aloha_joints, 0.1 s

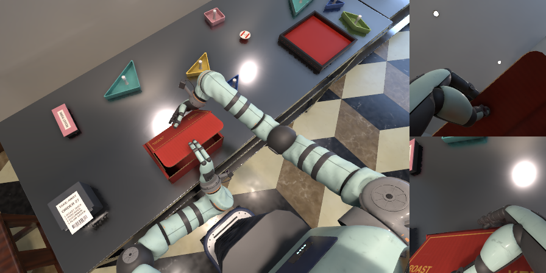R joints 57 12 -7 57 90 -104 106, 592 -31 126, -27 90 -33, 61 -11 -79, 81, tips 14 -5 103, 18 89 104, 4 90 105. L joints 63 25 -91 105 -31 -125 143, 450 -19 231, 99 -11 12, 12 0 -99, 0, tips 13 -34 104, 18 -44 105, 4 -43 105. Torso joints 367. Base. Camera 255 93 826, 30 -24 -92, -63 -77 -1
[1.091, 0.429, -1.586, 1.828, -0.532, -2.175, 2.493, 0.00, 0.013, -0.034, 0.104, 0.018, -0.044, 0.105, 0.004, -0.043, 0.105, 0.993, 0.215, -0.117, 1.003, 1.569, -1.820, 1.857, 1.00, 0.014, -0.005, 0.103, 0.018, 0.089, 0.104, 0.004, 0.090, 0.105, 0.367, 0.000, 0.000, 0.000]

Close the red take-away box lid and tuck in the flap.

[1.082, 0.404, -1.614, 1.721, -0.618, -2.204, 2.568, 0.00, 0.017, -0.064, 0.087, 0.016, -0.022, 0.093, 0.005, -0.030, 0.097, 0.991, 0.214, -0.119, 1.004, 1.565, -1.817, 1.854, 1.00, 0.010, -0.004, 0.103, 0.018, 0.088, 0.105, 0.003, 0.089, 0.105, 0.367, 0.000, 0.000, 0.000]
